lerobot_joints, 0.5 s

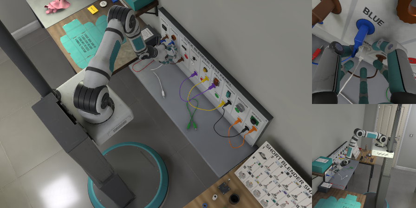R joints -29 72 96 47 -39 96, 657 202 160, 73 -12 -67, -36 -91 -23, 48, tips 0 -33 147, 39 -12 149, 18 24 147, -20 26 147, -32 -10 147. Torso joints 956. Base. Camera -69 -649 1692, 25 38 -89, 75 -66 -7
{"j1.pos": -29.2, "j2.pos": 71.6, "j3.pos": 96.1, "j4.pos": 47.0, "j5.pos": -38.9, "j6.pos": 96.1, "grip.pos": 30, "thumb_x.pos": 0.0, "thumb_y.pos": -32.7, "thumb_z.pos": 147.3, "index_x.pos": 38.9, "index_y.pos": -12.1, "index_z.pos": 149.1, "middle_x.pos": 17.6, "middle_y.pos": 24.4, "middle_z.pos": 146.7, "ring_x.pos": -20.4, "ring_y.pos": 25.5, "ring_z.pos": 147.1, "little_x.pos": -31.8, "little_y.pos": -9.5, "little_z.pos": 147.1, "t1.pos": 956.2, "forward.pos": 0.0, "left.pos": 0.0, "turn_left.pos": 0.0}

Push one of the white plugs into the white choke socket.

{"j1.pos": -34.0, "j2.pos": 58.7, "j3.pos": 110.8, "j4.pos": 53.8, "j5.pos": -41.8, "j6.pos": 96.9, "grip.pos": 28, "thumb_x.pos": 0.0, "thumb_y.pos": -29.7, "thumb_z.pos": 146.3, "index_x.pos": 29.1, "index_y.pos": -9.8, "index_z.pos": 146.5, "middle_x.pos": 17.8, "middle_y.pos": 24.3, "middle_z.pos": 146.1, "ring_x.pos": -19.1, "ring_y.pos": 24.8, "ring_z.pos": 147.1, "little_x.pos": -29.1, "little_y.pos": -9.4, "little_z.pos": 147.1, "t1.pos": 956.1, "forward.pos": -0.1, "left.pos": 0.0, "turn_left.pos": 0.0}
